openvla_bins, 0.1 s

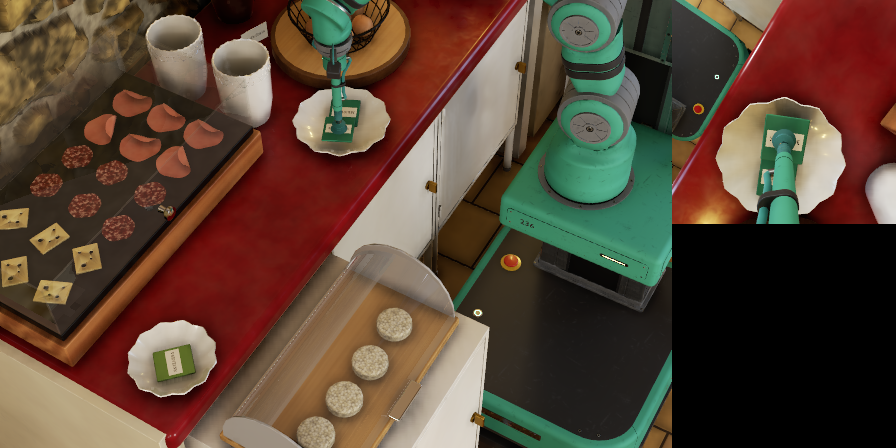R 6 -186 2182, 5 65 76, -98 17 -8, 0. Camera 1605, -5 -64 -77

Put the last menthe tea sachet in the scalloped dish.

128 131 132 120 128 128 0
